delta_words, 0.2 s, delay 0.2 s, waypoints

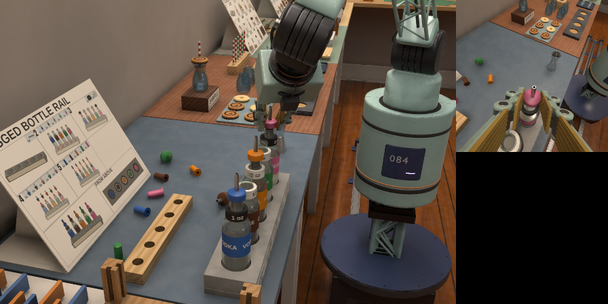R 100 454 1084, -9 75 66, 99 1 12, 32. Base. Camera 665, 0 44 90, 100 0 0

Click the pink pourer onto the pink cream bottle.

R down 10 tipaway 0 close 11 B500500500
